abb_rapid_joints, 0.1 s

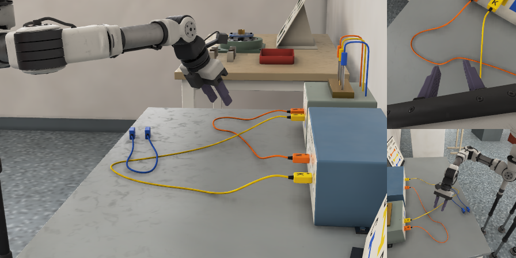R joints 52 96 -88 111 -90 55 11, 782 133 102, 36 44 -82, 78 -63 0, 44. Torso joints 568. Camera 974 -1332 452, -17 95 -28, 99 17 -2
MoveAbsJ [51.6,95.6,-88.2,111.3,-90.3,55.4,10.6], vmax, fine, tool0;
g_MoveTo 43.8;
Set_torso [568.0];

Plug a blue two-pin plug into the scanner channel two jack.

MoveAbsJ [56.6,91.9,-85.5,114.7,-79.1,59.7,-12.4], vmax, fine, tool0;
